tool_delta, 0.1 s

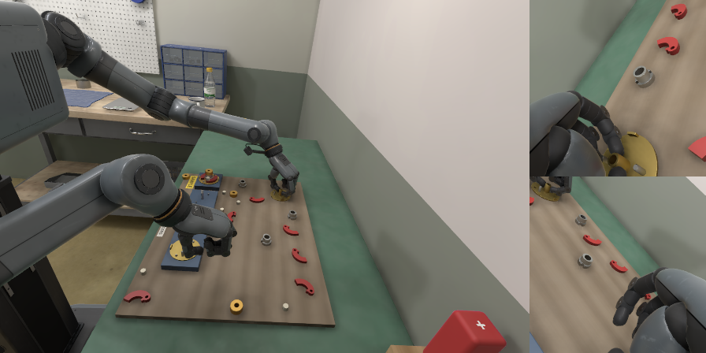R -72 404 370, 0 100 0, 94 0 34, 12, tips 17 27 108, 26 66 109, 6 44 75, -13 40 66. L 108 493 735, 2 100 -1, -81 3 58, 3, tips 17 -31 107, 25 -57 108, 6 -44 72, -13 -41 64. Base. Camera 512, 5 51 86, 100 -10 0

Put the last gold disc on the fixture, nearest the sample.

R500500500500500500501t500500500i500500499m500500500r500500500 L503502495500500498497t500498499i500502499m500500497r500500497 B500500500
